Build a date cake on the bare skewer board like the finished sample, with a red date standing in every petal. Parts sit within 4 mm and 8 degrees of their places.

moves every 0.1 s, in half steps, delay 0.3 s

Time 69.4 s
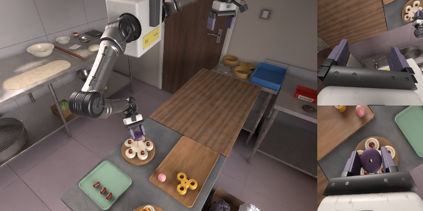C539 R476699424534572439412500452049e433617392 L572571483499600498408498461094e588538563

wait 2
R500506500
R500514500
R500520500
R500524500
R500528500
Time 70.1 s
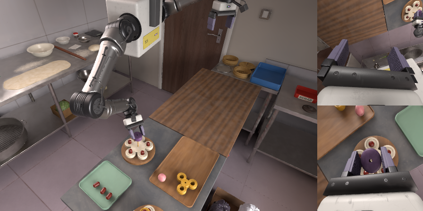C539 R476700424534572439412500452048e433618393 L572571483499600498408498461094e588538563

R502534501
R500540500
R500544500
R500540500
R500532500
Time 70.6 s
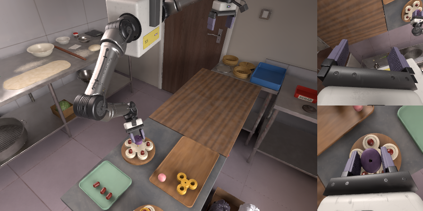C539 R476709424534572439412500452048e435623395 L572571483499600498408498461094e588538563

R500522500
R499514502
R499506502
R500502500
hold
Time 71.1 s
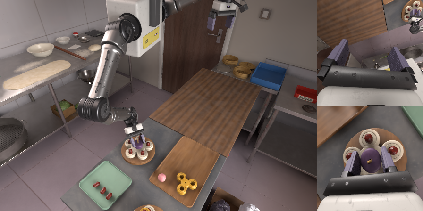C539 R476716424534572439412500452048e437627397 L572571483499600498408498461094e588538563

hold
R500500500500500500516
hold
hold
hold
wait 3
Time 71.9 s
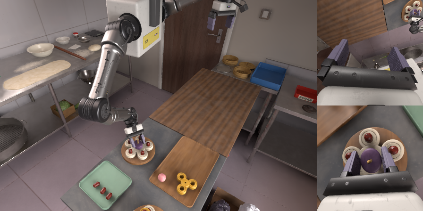C539 R476717424534572439412500452059e437627398 L572571483499600498408498461094e588538563

hold
R501482498
R508462494500500500495e500476484
R532454475500502500500e507466477
R560456454498502499500e512464476
R582466439e521468479
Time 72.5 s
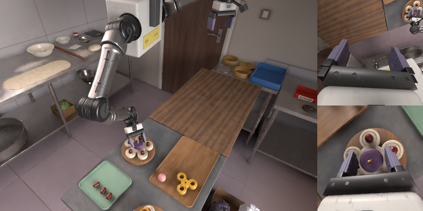C539 R476713423534572439412500452064e437625396 L572571483499600498408498461094e588538563

R595478429497502500500
R601490426497502500495
R602496427498502499500
R601504426498502499500
R599510425498502499500
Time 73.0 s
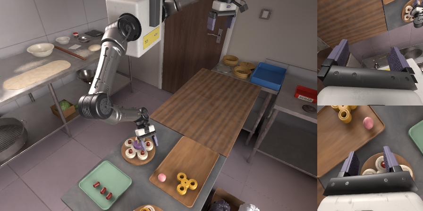C539 R496705409533571437411500454055e441618391 L572571483499600498408498461094e588538563

R600520427498502499500e560514504
R595528429498502499500e566520509
R585538438498502499500e564526518
R566544451
R539542473498500499500
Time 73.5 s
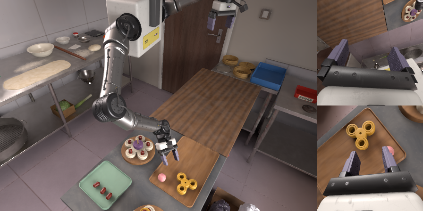C539 R525710386532569435410500456054e457621391 L572571483499600498408498461094e588539563

R516536487
R503522497
R499508502
hold
hold
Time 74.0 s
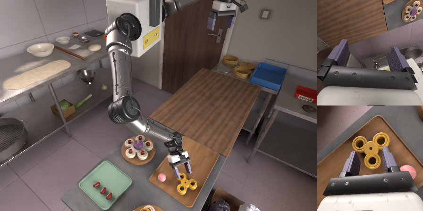C539 R536719379532568435410500456054e467627396 L572571483499600498408498461094e588538563

hold
R500500500
R500504500500502500500
R500512500
R499520502500502500500
R499526502
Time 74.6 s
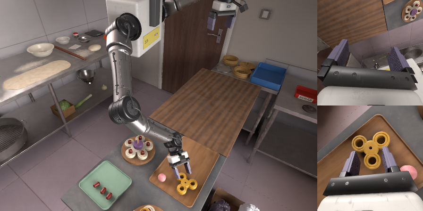C539 R535719379532568434410500456054e467628397 L572571483499600498408498461094e588538563

R500528500
R500526500
R500522500
R500516500
R500508500
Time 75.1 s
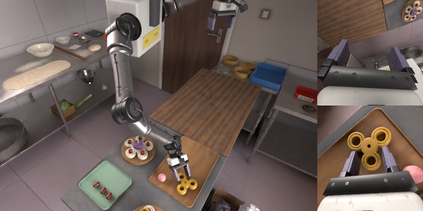C539 R535725379531568434410500457054e469631399 L572571483499600498408498461094e588538563

hold
hold
R500500500500500500496
hold
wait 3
R500500500500500500496
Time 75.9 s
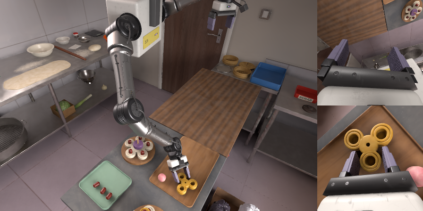C539 R535728379531568434410500457054e470633401 L572571483499600498408498461094e588538563

hold
R500500500500500500496
hold
hold
R500500500500500500506
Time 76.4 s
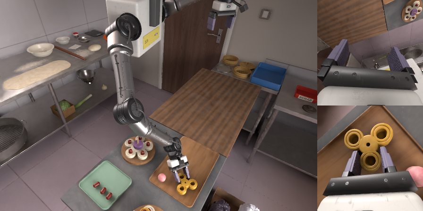C539 R535728379531568434410500457046e470633401 L572571483499600498408498461094e588538563

hold
hold
R500500500500500500506
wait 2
R500498500
R500494500
R500486500500500500506
R500480500
R501472498
R501466498
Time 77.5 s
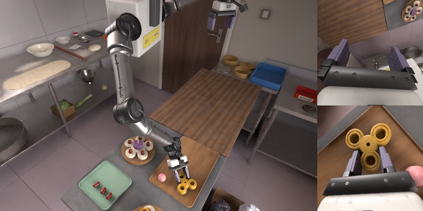C539 R535727379531569434410500457043e469632400 L572571483499600498408498461094e588538563

R500466500
R500472500
R500484500
hold
hold
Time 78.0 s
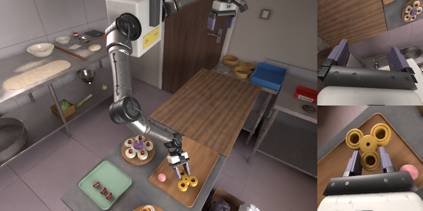C539 R535719379531569434410500457043e467628397 L572571483499600498408498461094e588538563

hold
hold
R497486503499494502500
R492470506499488502500
R477456514500482500500
R461450527501474498500
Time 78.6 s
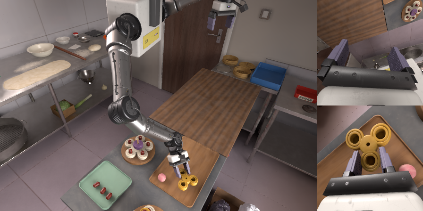C539 R535717380532568434410499456042e466626396 L572571483499600498408498461094e588538563

R443452541500468500500
R431458549500466500500e432450475
R426466552500464500500e433452482
R423472552500464500500e434456488
R420476555500464500500e437458493
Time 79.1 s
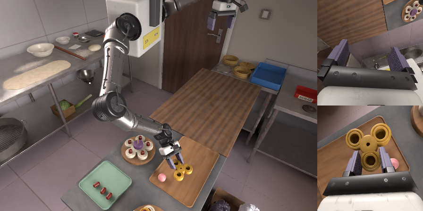C539 R523705388547568444424499435042e450615389 L572571483499600498408498461094e588538563

R421480558501464498500
R419482557501466498500
R419486557500466500500
R419488557500464500500
R419492557500464500500
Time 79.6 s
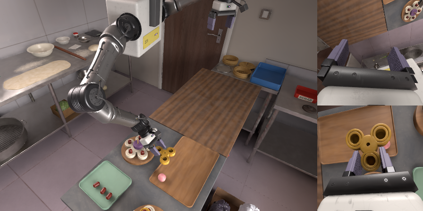C539 R502698403563568463449500414042e433603387 L572571483499600498408498461094e588538563

R418496556500464500500
R418498559500464500500
R426502552500468500500
R438508544500474500500
R457514529502480501500
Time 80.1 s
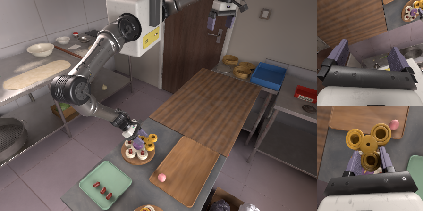C539 R479696419571568486481499402042e423596388 L572571483499600498408498461094e588538563

R474514517500486500500
R488510508500494500500
R497504503
hold
hold
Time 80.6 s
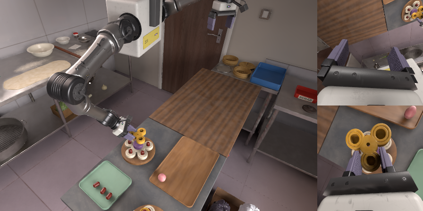C539 R468699427573569498497500400042e421596389 L572571483499600498408498461094e588538563

R501506498
R501512498
R500518500
R500522500
R500528500
R500532500502500501500e517526502
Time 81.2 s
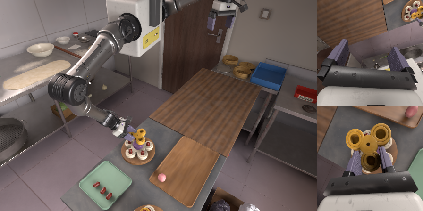C539 R469701427573569498497500400042e422599389 L572571483499600498408498461094e588538563

R500532500
R501528498
R500522500
R500514500
hold
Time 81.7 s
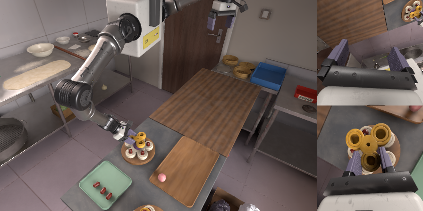C539 R469708427572569498497500400043e425604390 L572571483499600498408498461094e588538563

hold
R500500500
hold
R500500500500500500510
hold
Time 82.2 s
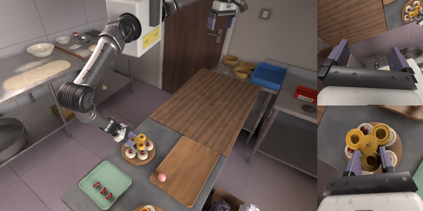C539 R469711427572569498497500400042e426607390 L572571483499600498408498461094e588538563

hold
hold
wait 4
R500482500500502500500
R498460496498510499495
R491438479498530496500
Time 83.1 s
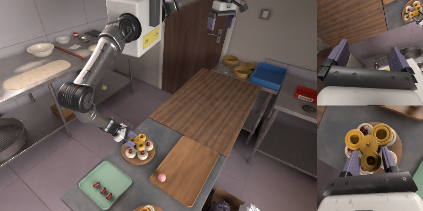C539 R469711427572569498497500400052e426607390 L572571483499600498408498461094e588538563

R484426460500550494500
R474430432498564493500
R462442406495572490500
R452462390495576490495
R448482386494576492500
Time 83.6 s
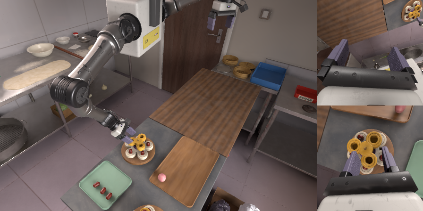C539 R466697420571567478470500404051e420595389 L572571483499600498408498461094e588538563

R446500385492576493495
R446516388491574495500
R447532390491576495495
R448548397490576496500
R451566410490576499497e538560499
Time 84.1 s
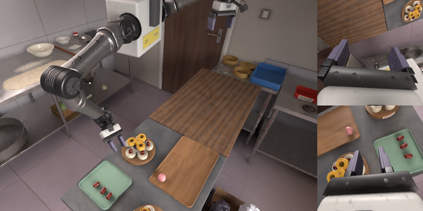C539 R454691394547561436420500440037e418590389 L572571483499600498408498461094e588538563

R456578425492574501500e544574504
R469582447492568501500e546582511
R475580471493560502500
R488564487496544502500
R495544496497528500500
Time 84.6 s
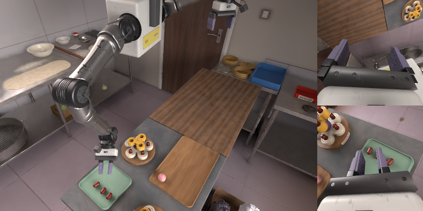C539 R440707366490553416401500512029e428607390 L572571483499600498408498461094e588538563

R498522499499514502500
R500508503
hold
hold
hold
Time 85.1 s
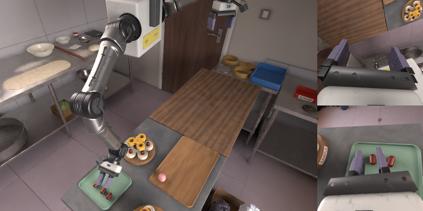C539 R437719364465550421409500541029e433617393 L572571483499600498408498461094e588538563

R500512500501502498497
R500522500
R502530501500502500500
R500530500
R500524500
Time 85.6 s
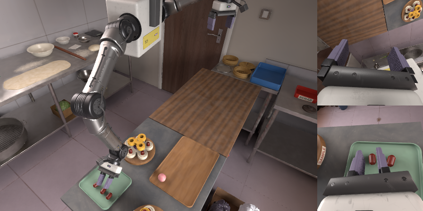C539 R437722364464550421409500541027e434619393 L572571483499600498408498461094e588538563

R500516500500500500497
R501510498
R500506500500500500497
R500502500
R500500500500500500497
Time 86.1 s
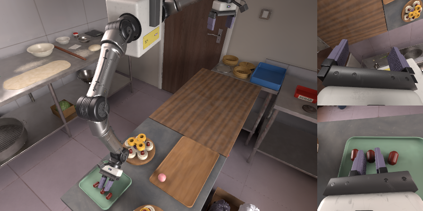C539 R437727364464550421409500542023e436624396 L572571483499600498408498461094e588538563

hold
R500500500500500500497
R500500500
R500500500500500500497
R500498500498500499500
R500486500498500493500
R502472501497500485500
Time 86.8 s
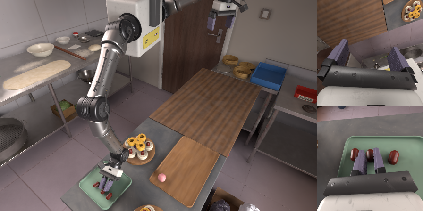C539 R437728364463550421409500542019e437625396 L572571483499600498408498461094e588538563

R505458507496500465500
R511450518493502447500
R518448534495504432500
R525450548500506426500
R530454557509508423500
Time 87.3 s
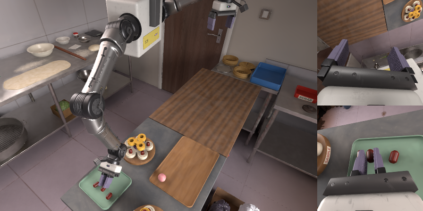C539 R438719366476554420413524542019e430615392 L572571483499600498408498461094e588538563

R530460563516512424500
R532466570522514426500
R534470577529516430500
R533474581536520434500
R534478583542522439500
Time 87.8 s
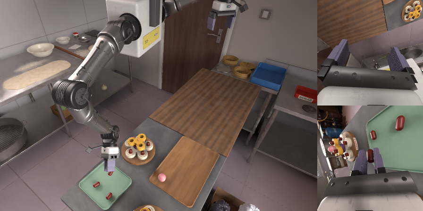C539 R446707382511566426452569554019e421601390 L572571483499600498408498461094e588538563

R535482588548524444500
R534486590552528449500
R534490593556532456500
R535494594560532464500
R532500588556532475500
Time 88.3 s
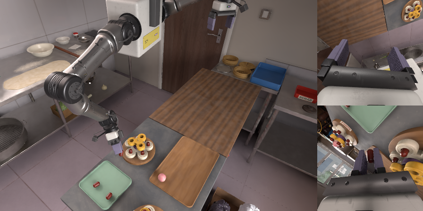C539 R455701405538578449505553585019e418596390 L572571483499600498408498461094e588538563

R525508575548530484500e511518499
R518514553536522489500e510520501
R512516529524514494500
R503510515513508500500
hold
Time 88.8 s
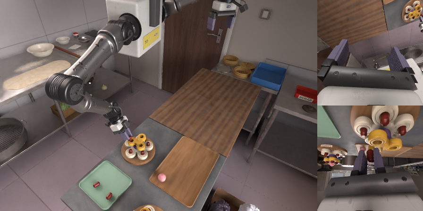C539 R463702426546585476538505592019e419599390 L572571483499600498408498461094e588538563

hold
hold
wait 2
R501512498
R501522498
R500524500
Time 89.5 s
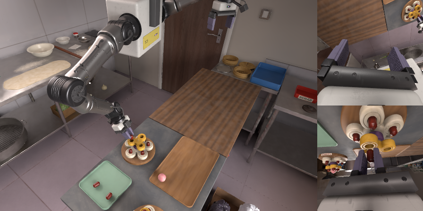C539 R464703428545587479542500591019e419600391 L572571483499600498408498461094e588538563

R499518502498500499509
R500508500
hold
hold
R500500500
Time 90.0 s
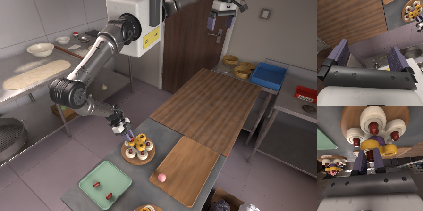C539 R464707428546586479541501591019e420604391 L572571483499600498408498461094e588538563

hold
hold
hold
R498484496497498500500
R494470489490496502500
R480472462472490508500
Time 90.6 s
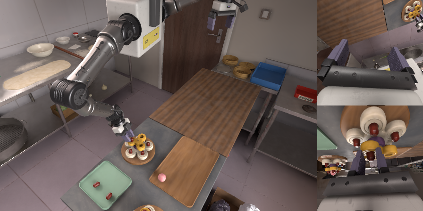C539 R464708427546586479541501591028e420604392 L572571483499600498408498461094e588538563

R467482437454482516500
R457492421445480527500
R453500414442482537500
R451504416445484548500
R452508421452486556500
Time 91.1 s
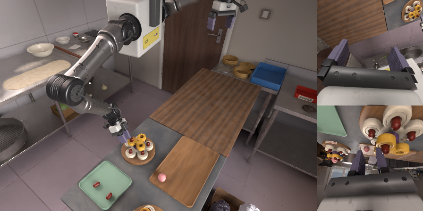C539 R457702415539582458529533590028e419599391 L572571483499600498408498461094e588538563

R452510424461488564500
R452512427470492569500
R454516428480496572500
R457520434488498575500e524520497
R457522439498500575500
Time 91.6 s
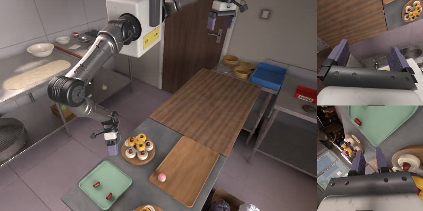C539 R444704394505570429487571569028e420601391 L572571483499600498408498461094e588538563

R457524442507502575500
R458530448515504574500
R465534454524506571500
R473538467529506562500
R480538477529508552500
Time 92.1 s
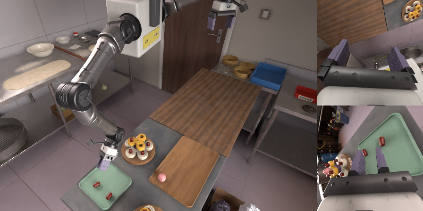C539 R431711377460558429443544569028e426608390 L572571483499600498408498461094e588538563

R489532491522506535500
R497522497517504520500
R498512499509502511500
hold
hold
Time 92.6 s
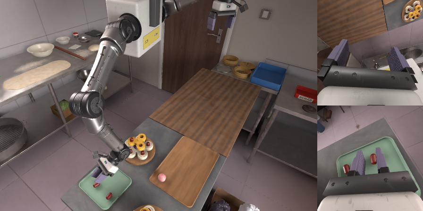C539 R427719372435551444437504577028e433617392 L572571483499600498408498461094e588538563

hold
R500510500500500500497
R500522500
R502530501
R502530501
R500524500
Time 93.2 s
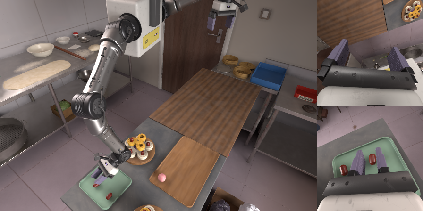C539 R427720371433550446437500578028e434619393 L572571483499600498408498461094e588538563

R500518500500500500497
R500510500
R500504500500500500497
hold
R500500500501500498497
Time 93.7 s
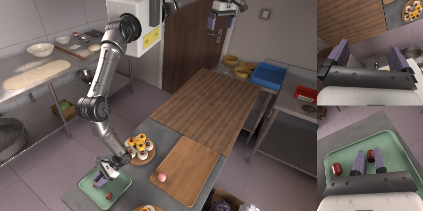C539 R427728371432550446437500578022e437626396 L572571483499600498408498461094e588538563

hold
R500500500500500500497
hold
hold
R500486500495500493497
